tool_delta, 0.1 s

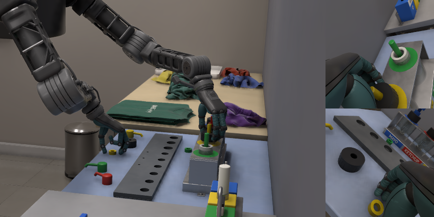R -153 544 1639, 0 100 0, 100 0 8, 40, tips 15 19 125, 24 74 125, 6 74 126, -10 40 66. L 163 427 1476, 0 100 0, -56 0 83, 46, tips 15 -16 124, 24 -77 125, 6 -76 125, -11 -43 56. Base. Camera 559, 1 23 97, 100 -4 0

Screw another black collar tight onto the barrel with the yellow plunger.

R500500500500500500501t500500500i500500500m500501500r500500500 L500500499500500500508t500505500i500496500m500496500r500500500 B500500500
